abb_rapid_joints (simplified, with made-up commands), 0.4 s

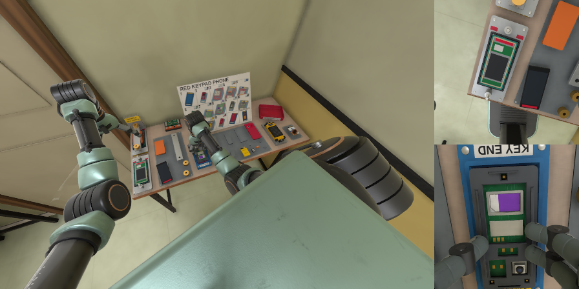R joints 20 -4 83 -4 -102 -75, 527 -212 49, 0 -1 -100, 25 97 0, 33, tips 0 -25 145, 12 24 146, -12 24 146. L joints 52 -18 63 -12 -116 99, 626 89 244, 0 0 -100, 0 -100 0, 126, tips 0 75 145, 12 -74 147, -12 -74 147. Torso joints 823. Base. Head -35 55. Camera 114 -42 735, 46 -32 -82, -57 -82 0
T_ROB_R: MoveAbsJ [20.2,-4.1,82.6,-4.2,-102.4,-74.8], v10, fine, tool0;
T_ROB_R: g_MoveTo 32.8;
T_ROB_R: Set_thumb [0.0,-25.4,145.5];
T_ROB_R: Set_index [11.5,24.5,146.3];
T_ROB_R: Set_middle [-11.5,24.4,146.4];
T_ROB_L: MoveAbsJ [52.1,-17.6,62.7,-11.9,-115.7,98.9], v10, fine, tool0;
T_ROB_L: g_MoveTo 126.1;
T_ROB_L: Set_thumb [0.0,75.2,145.4];
T_ROB_L: Set_index [11.5,-74.1,146.5];
T_ROB_L: Set_middle [-11.5,-74.1,146.5];
Set_torso [822.9];
Set_base [0.0,0.0,0.0];
Set_head [-34.8,55.4];

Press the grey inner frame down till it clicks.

T_ROB_R: MoveAbsJ [20.7,-3.6,79.2,-3.4,-100.0,-74.6], v40, fine, tool0;
T_ROB_R: g_MoveTo 33.1;
T_ROB_R: Set_thumb [0.0,-25.8,145.5];
T_ROB_R: Set_index [11.5,25.1,147.0];
T_ROB_R: Set_middle [-11.5,25.0,147.1];
T_ROB_L: MoveAbsJ [52.6,-17.5,61.7,-11.7,-115.2,99.1], v10, fine, tool0;
Set_base [-0.1,0.1,0.0];
Set_head [-34.7,55.3];
